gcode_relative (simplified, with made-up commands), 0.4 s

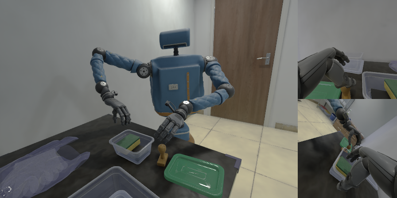R 408 -412 137, 20 1 -98, 64 76 14, 82, tips 17 -3 123, 28 96 124, 6 96 124, -17 97 121. L 581 -232 129, 28 -73 -63, -85 11 -51, 58, tips 17 -10 124, 27 -84 125, 6 -84 125, -16 -84 121. Camera 1093 -287 442, -96 5 -28, 8 99 -9

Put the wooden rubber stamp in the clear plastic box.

T2 G91 G1 X0.8 Y13.1 Z-10.3 A-0.4 B5.4 C1.4 S60.0
